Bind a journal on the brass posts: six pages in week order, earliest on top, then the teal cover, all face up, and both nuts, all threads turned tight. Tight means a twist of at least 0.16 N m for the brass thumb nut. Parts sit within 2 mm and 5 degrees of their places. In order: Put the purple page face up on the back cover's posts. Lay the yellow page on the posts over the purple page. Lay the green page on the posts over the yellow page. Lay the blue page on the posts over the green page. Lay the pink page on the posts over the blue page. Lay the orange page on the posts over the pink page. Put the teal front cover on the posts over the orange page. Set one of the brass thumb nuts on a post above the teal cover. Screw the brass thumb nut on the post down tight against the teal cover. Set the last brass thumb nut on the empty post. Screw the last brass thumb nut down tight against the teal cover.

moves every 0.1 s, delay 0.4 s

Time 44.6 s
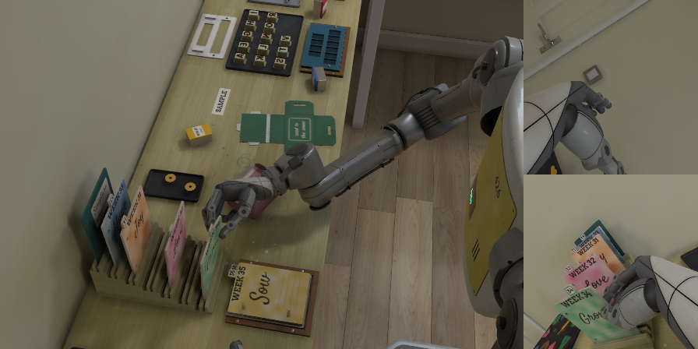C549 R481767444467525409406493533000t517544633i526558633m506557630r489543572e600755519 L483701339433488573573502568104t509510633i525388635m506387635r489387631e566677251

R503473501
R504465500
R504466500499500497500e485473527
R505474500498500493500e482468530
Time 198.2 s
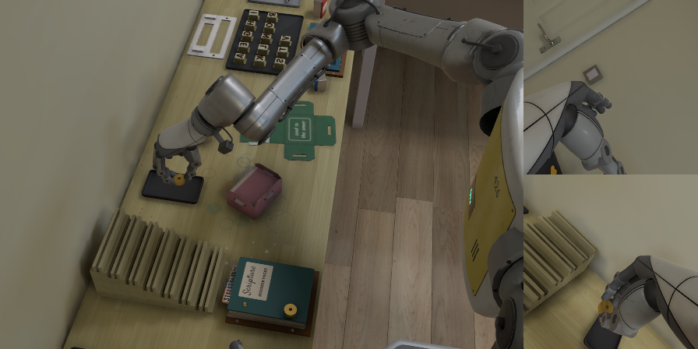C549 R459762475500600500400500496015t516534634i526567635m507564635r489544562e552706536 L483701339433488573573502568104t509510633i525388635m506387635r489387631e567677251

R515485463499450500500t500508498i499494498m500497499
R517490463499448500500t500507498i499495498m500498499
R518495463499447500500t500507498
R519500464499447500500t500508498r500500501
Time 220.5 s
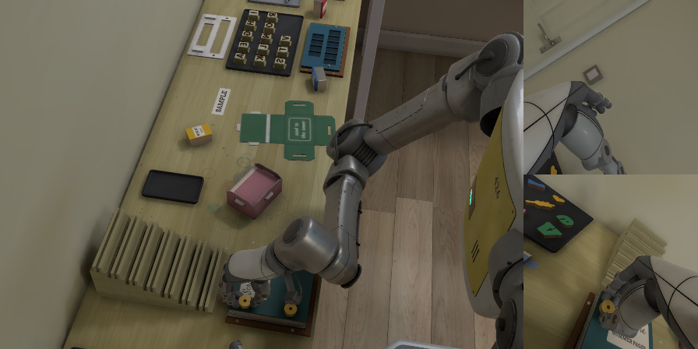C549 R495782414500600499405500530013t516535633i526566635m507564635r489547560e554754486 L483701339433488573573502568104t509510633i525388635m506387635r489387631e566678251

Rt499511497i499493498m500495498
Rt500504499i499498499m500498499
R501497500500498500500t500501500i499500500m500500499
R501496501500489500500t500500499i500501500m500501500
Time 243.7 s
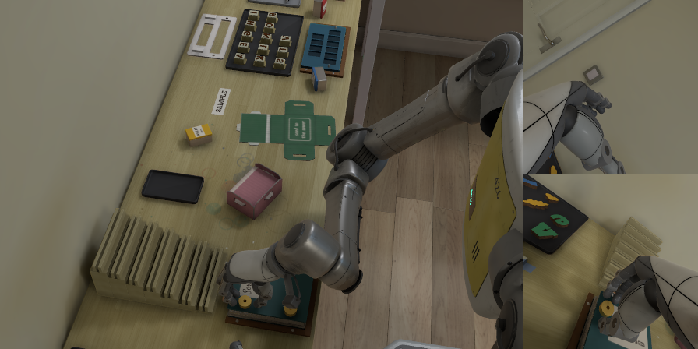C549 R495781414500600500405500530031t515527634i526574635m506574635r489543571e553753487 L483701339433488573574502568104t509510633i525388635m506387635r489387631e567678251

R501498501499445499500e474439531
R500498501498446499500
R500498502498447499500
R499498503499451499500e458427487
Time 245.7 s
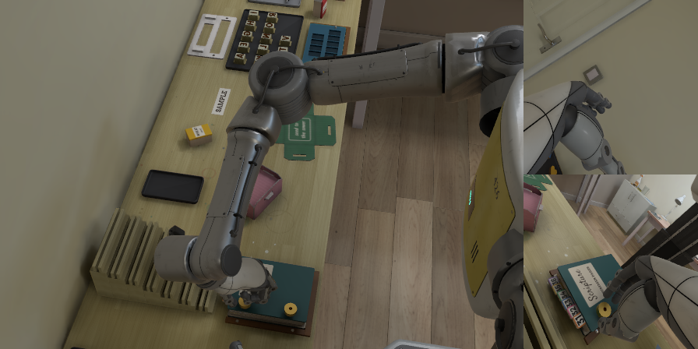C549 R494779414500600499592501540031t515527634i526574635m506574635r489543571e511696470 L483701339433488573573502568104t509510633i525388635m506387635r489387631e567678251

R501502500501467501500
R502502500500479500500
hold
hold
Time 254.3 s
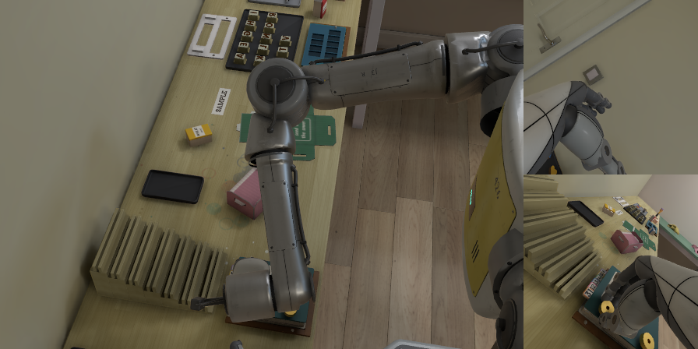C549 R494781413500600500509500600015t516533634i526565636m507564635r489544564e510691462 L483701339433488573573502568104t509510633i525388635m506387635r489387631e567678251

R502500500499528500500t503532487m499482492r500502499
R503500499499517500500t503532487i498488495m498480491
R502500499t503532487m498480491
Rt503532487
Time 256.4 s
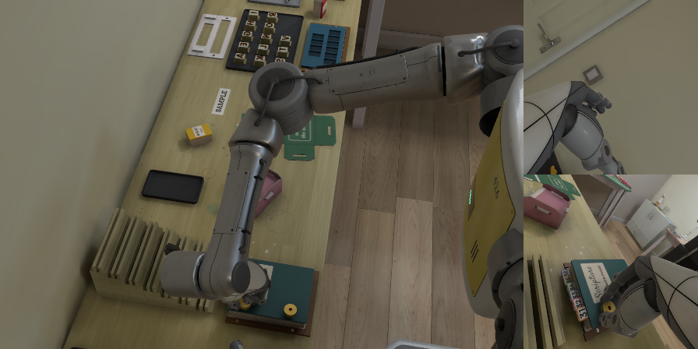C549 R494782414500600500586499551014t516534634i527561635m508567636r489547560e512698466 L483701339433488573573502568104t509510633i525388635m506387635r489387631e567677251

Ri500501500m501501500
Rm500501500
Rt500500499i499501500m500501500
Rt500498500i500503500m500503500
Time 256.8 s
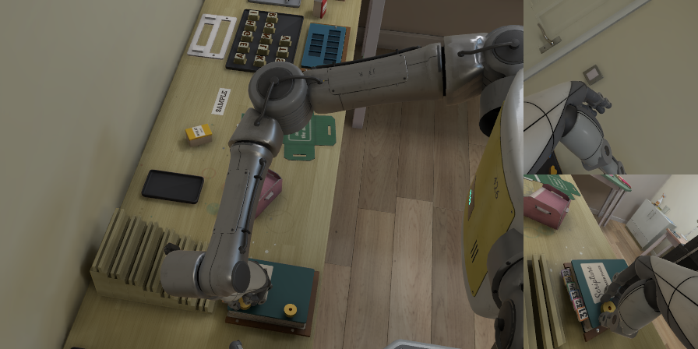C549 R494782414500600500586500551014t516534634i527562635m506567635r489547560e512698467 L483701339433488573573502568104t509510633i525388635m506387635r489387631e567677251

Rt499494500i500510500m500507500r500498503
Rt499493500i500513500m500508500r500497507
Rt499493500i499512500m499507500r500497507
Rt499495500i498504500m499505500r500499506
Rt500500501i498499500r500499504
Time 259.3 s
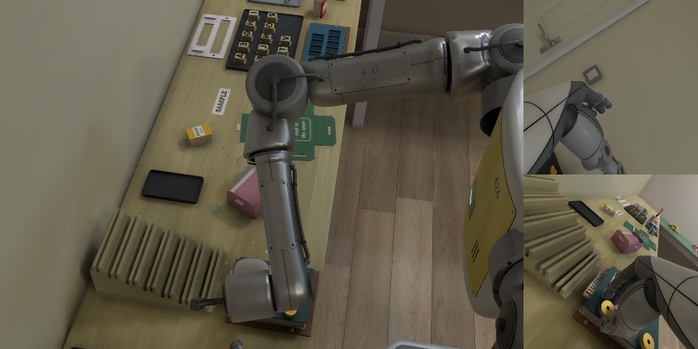C549 R494781413500600500507500600025t515530634i525572636m506571636r489544571e509687460 L483701339433488573574502568104t509510633i525388635m506387635r489387631e567678251

Rt500502500i500496499m500499500
Rt501515497i499491497m500495497r500500499
Rt503528491i498486495m500489494r500500497
Rt504535485i497481492m499485492
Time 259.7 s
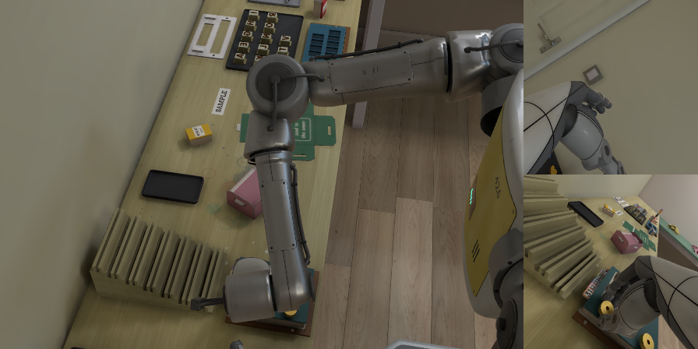C549 R494781413500600500507500600019t515531635i526568637m506566636r489544571e509687460 L483701339433488573574502568104t509510633i525388635m506387635r489387631e567678251

Rt504534486r500500497
Rt504533486i496481493m499484493r500500497
Rt504533486i495482493m500485493r500500497
R501501500499502500500t504533486r500501497
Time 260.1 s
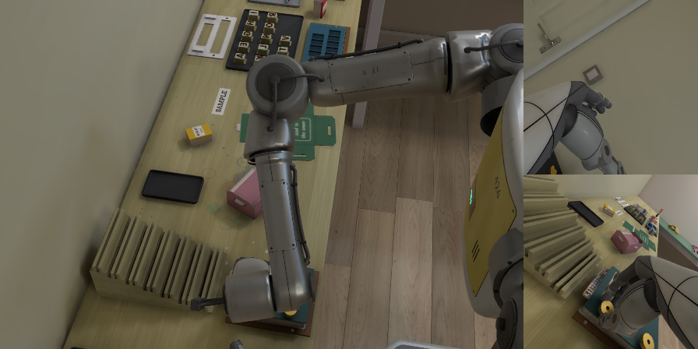C549 R494781413500600500507500600015t516534634i527565636m507564635r489544569e509687460 L483701339433488573573502568104t509510633i525388635m506387635r489387631e567678251

R501501500499511500500t504533486r500501497
R501501500500522500500t504533486r500501497
R501501500500530500500t504533486r500501497
R501501500499535500500t504533485
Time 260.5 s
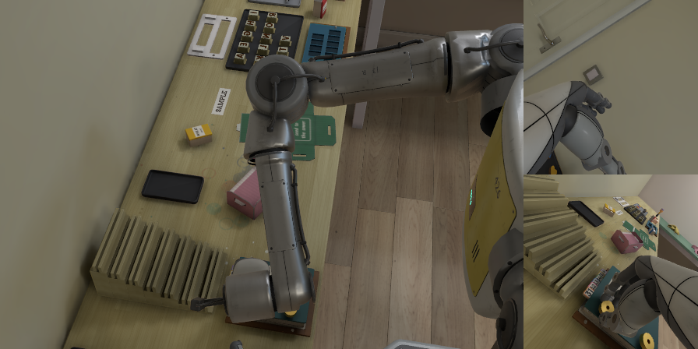C549 R494781413500600500507500600013t516534634i527564636m506563635r489544565e509688460 L483701339433488573573502568104t509510633i525388635m506387635r489387631e567678251

R501501500499534500500t504534485r500501498e501509501
R500501500500529500500t504534485r500501499
R501501500499518500500t504534485m499482491
Rt504533486i497485494
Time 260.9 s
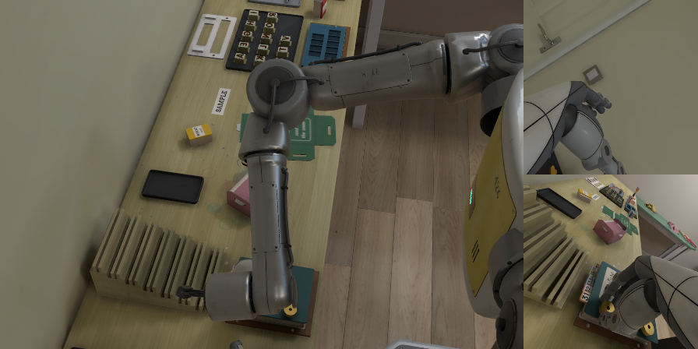C549 R494781413500600500538500592014t516534634i527564636m506564635r489545562e510690460 L483701339433488573573502568104t509510633i525388635m506387635r489387631e567678251

Rt503533486
R503501498500501500500t503533486
Rt503533486m501480491
Rt503533486
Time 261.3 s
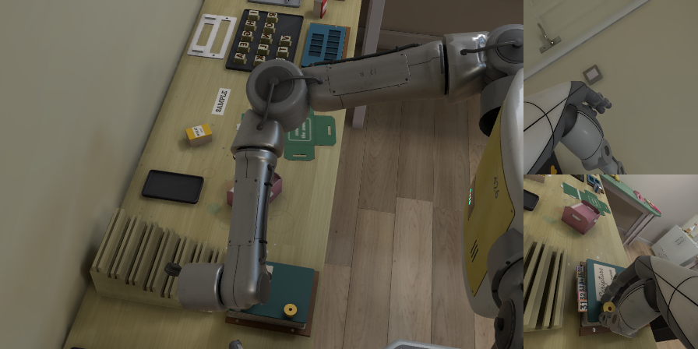C549 R494781414499600500566500575013t516535634i526562635m506567635r489546560e510692462 L483701340433488573574502568104t509510633i525388635m506387635r489387631e566678251

R502501499499501500500t503533486
R502501499499504500500t503533486m498482492
R502501499500508500500t503533486
R502501499500513500500t504533486
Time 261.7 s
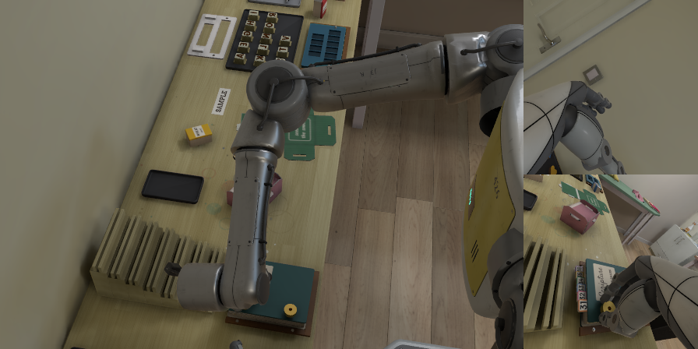C549 R494781414500600501566500575013t516535634i527562635m507567635r489546560e510692462 L483701339433488573574502568104t509510633i525388635m506387635r489387631e567677251

R502501499499516500500t504533486m497480491
R502501499499517501500t504533486m497480491
R502501499499517501500t504533486
R502501499499512500500t504533486i496488495m498480491
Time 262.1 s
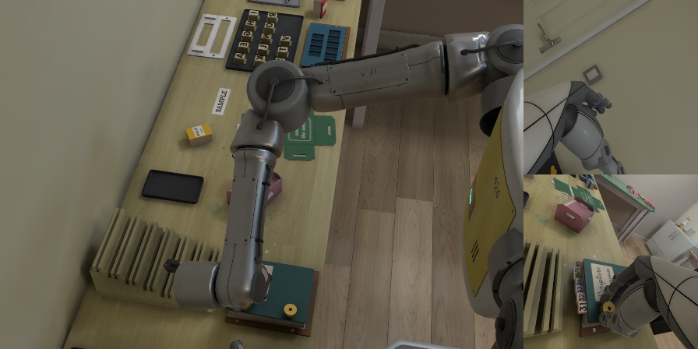C549 R494781414500600501572499570014t516535634i527562635m509567636r489546560e510693462 L483701339433488573573502568104t509510633i525388635m506387635r489387631e567677251

Rt504533486m498478489
Rt504533486
Rt504533486
R502501499t503525490i497491496m497483493
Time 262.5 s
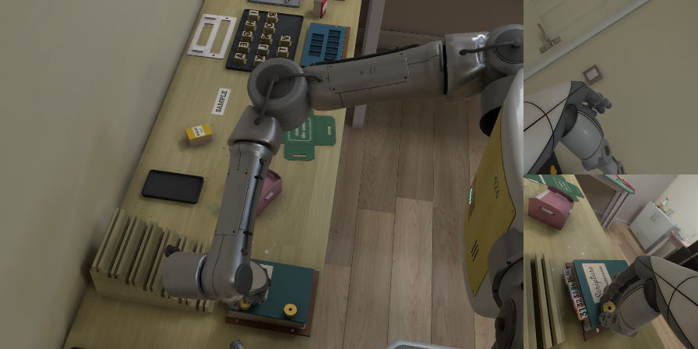C549 R494781414500600500585500552014t516535634i527560635m508568636r489546560e511694465 L483701339433488573574502568104t509510633i525388635m506387635r489387631e567677251

Rt501509498i499497499m498494498
Rt500499500i500501500m499500500
Rm500501500
hold
Rt500499500i499501500m500501500
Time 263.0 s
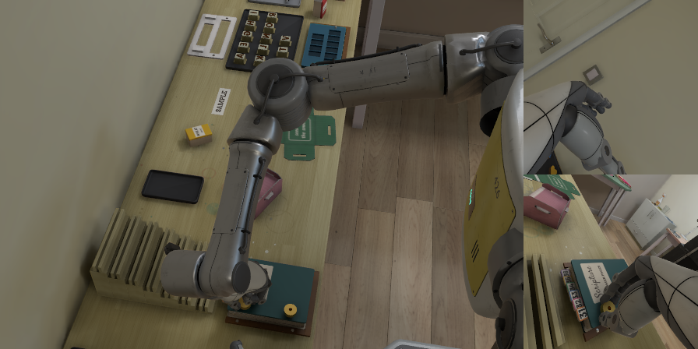C549 R494781414500600500586500551015t516534634i527561635m509568636r489546560e511695466 L483701339433488573573502568104t509510633i525388635m506387635r489387631e567677251

Rt500497500i500503500m500503500
Rt499493500i500510500m500506500r500499503
Rt498489500i499516500m499510500r500498506
Rt498485500i499520500m499514500r500497507
Rt498487500i498518499m498513500r500498507
Rt499497500i497514499m498510500
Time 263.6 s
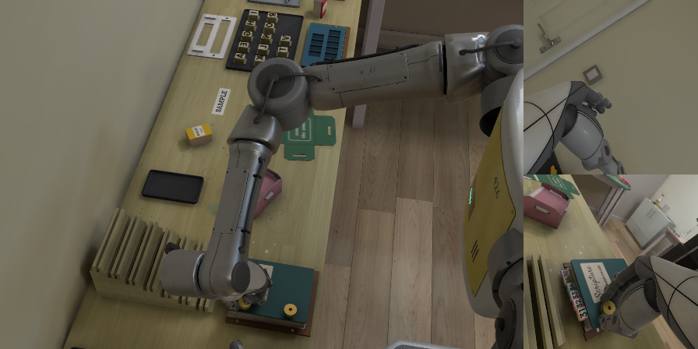C549 R494782414500600500586500550019t516532634i528564635m509571635r489546560e511695466 L483701339433488573573502568104t509510633i525388635m506387635r489387631e567677251

Rt500502500m498506500r500500503
R501499501t501504500i499498501m498503501
R501498501i501492501r500500501
R501495501i502491501m500500501
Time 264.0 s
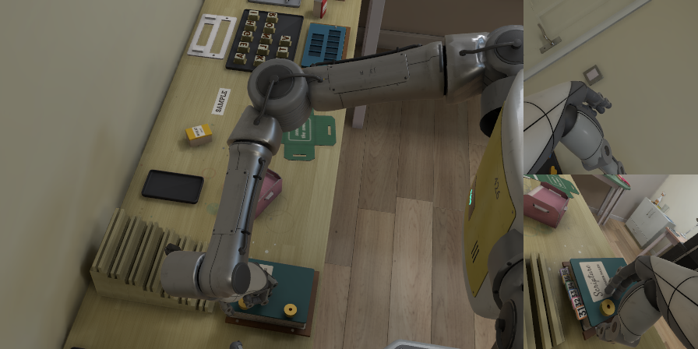C549 R494782413500600500587500550051t513517634i526585634m507584634r489543569e511695466 L483701339433488573573502568104t509510633i525388635m506387635r489387631e567678251

R502493501m500498501
Rm501495500
Rm501494500
hold
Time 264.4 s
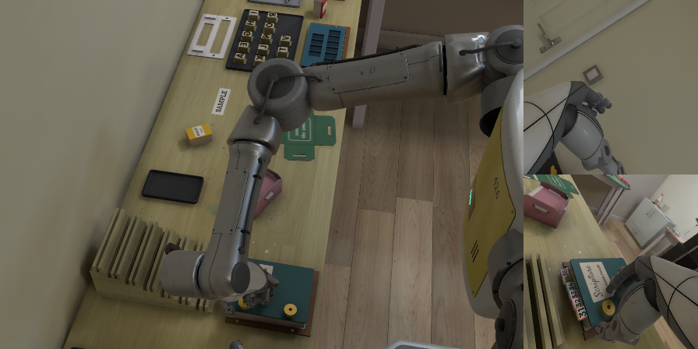C549 R494781413500600500587500550049t514521634i525584635m505588635r489543571e511695466 L483701339433488573573502568104t509510633i525388635m506387635r489387631e567678251

R501499500m501497500
hold
hold
R501498501t500497500i500503500m500502500
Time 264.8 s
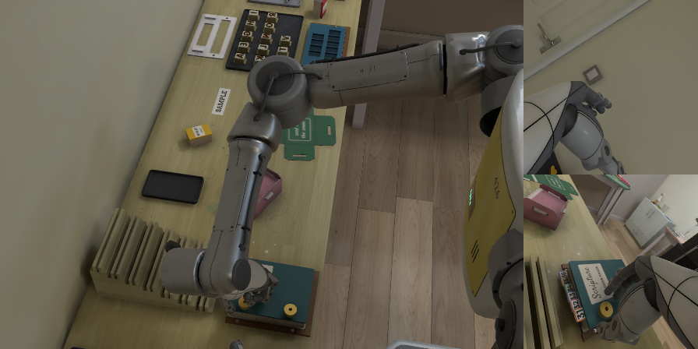C549 R494780413500600500587500550044t514521634i526580635m506582635r489543571e511694466 L483701339433488573574502568104t509510633i525388635m506387635r489387631e567678251

R501497501e499496497
R501493501
R501487501m500501500
R502480501
R502474501
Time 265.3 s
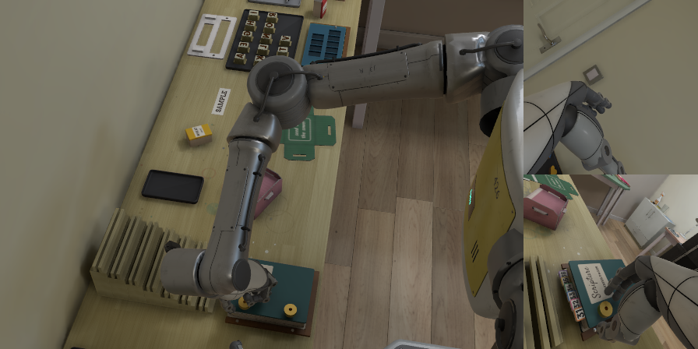C549 R494780413500600500587500550043t514521634i526580635m507581635r489543571e511694466 L483701339433488573573502568104t509510633i525388635m506387635r489387631e567678251

R504468500500505500500
R505465500500511500500e498479509
R506466500500521500500e499479514
R507470500500531500500e502483523
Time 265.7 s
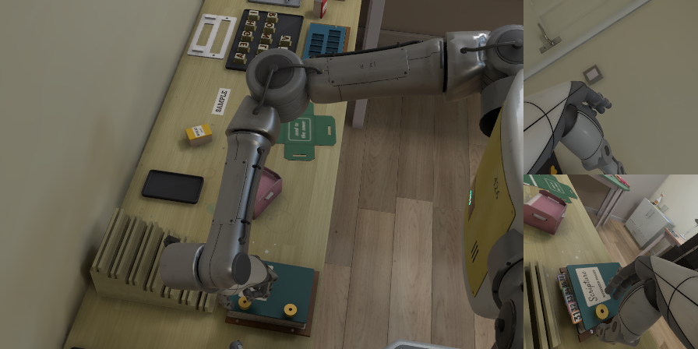C549 R494775413500600500587500550048t513518634i526583635m507583635r489543571e510690467 L483701339433488573574502568104t509510633i525388635m506387635r489387631e567678251

R508475500500540499500e504488529
R507480500500545499500e507490536
R506485500499548499500e510494541
R505488500499548500500e512491542
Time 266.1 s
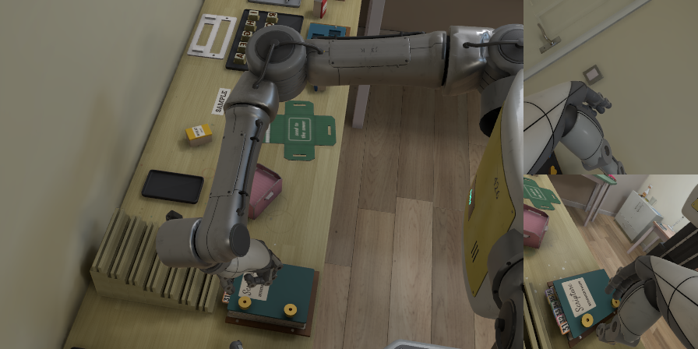C549 R495763413499600500592501540049t513518634i526583635m507583635r489543571e509681473 L483701339433488573574502568104t509510633i525388635m506387635r489387631e567678251

R504493501499543500500e512492538
R503495501499537499500e511492530
R502497501499527499500
R501499500499517500500
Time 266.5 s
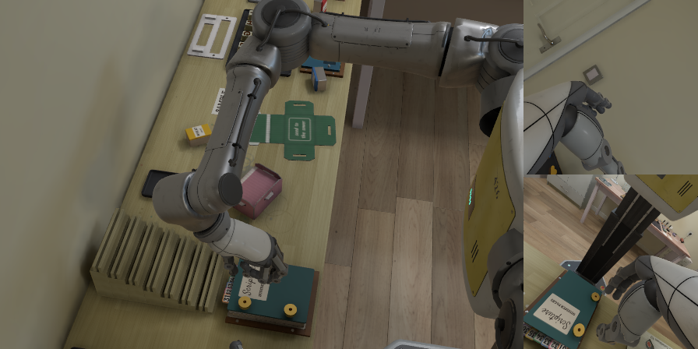C549 R498752412499600501596501474049t513518634i526583635m507583635r489543571e512676487 L483701339433488573574502568104t509510633i525388635m506387635r489387631e567677251

R501500500499508500500
hold
hold
hold
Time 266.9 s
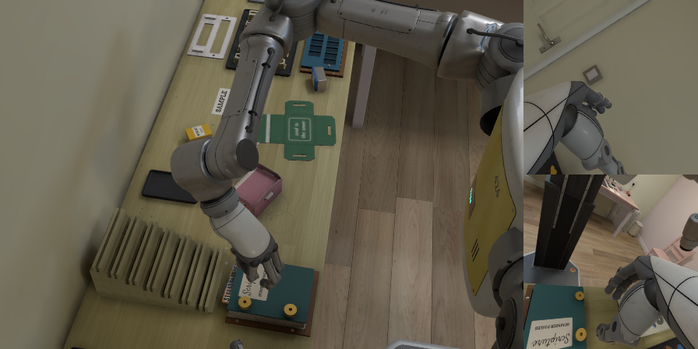C549 R499750412500600501570501428049t513518634i526583635m507583635r489543571e517671500 L483701339433488573574502568104t509510633i525388635m506387635r489387631e567677251

hold
hold
hold
hold
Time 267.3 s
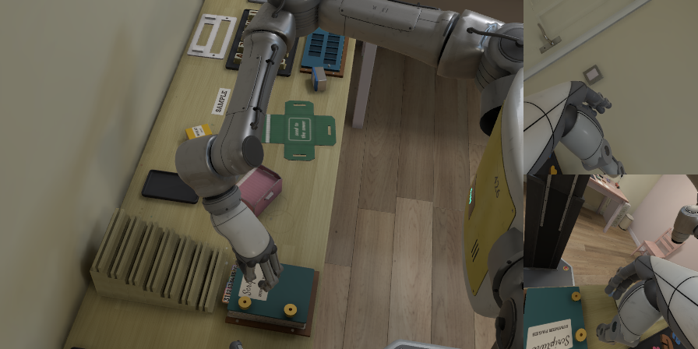C549 R499750412500600500564500424049t513518634i526583635m507583635r489543571e518671502 L483701339433488573574502568104t509510633i525388635m506387635r489387631e567677251

hold
hold
hold
hold
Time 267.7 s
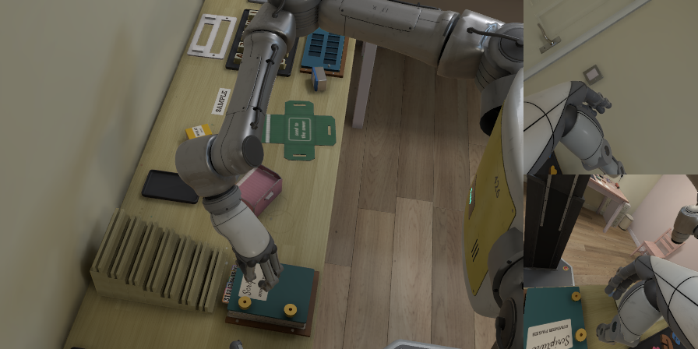C549 R499750412500600500565500424049t513518634i526583635m507583635r489543571e518671502 L483701339433488573574502568104t509510633i525388635m506387635r489387631e567677251

hold
hold
hold
hold
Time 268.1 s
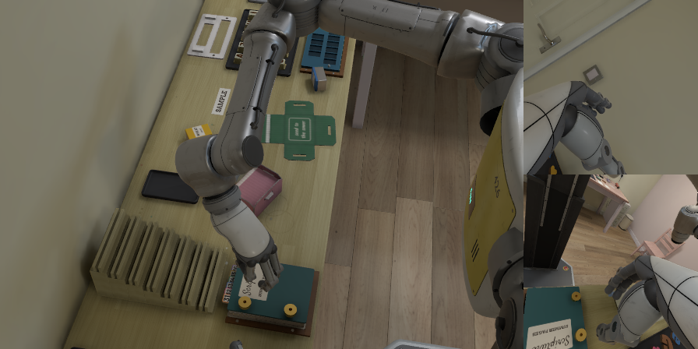C549 R499750412500600500565500424049t513518634i526583635m507583635r489543571e518671502 L483701339433488573574502568104t509510633i525388635m506387635r489387631e567677251

done
